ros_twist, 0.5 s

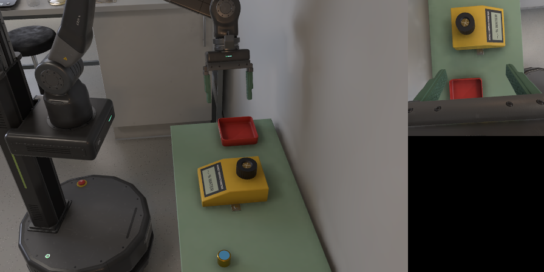R 607 -171 1038, 11 -42 -90, -97 -24 0, 97. Camera 643 -1080 1648, -9 77 -63, 99 11 0

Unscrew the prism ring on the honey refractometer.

twist: {linear: {x: 0.051, y: -0.098, z: -0.036}, angular: {x: 0.36, y: -0.25, z: -0.87}}
gripper: {position: 0.075}
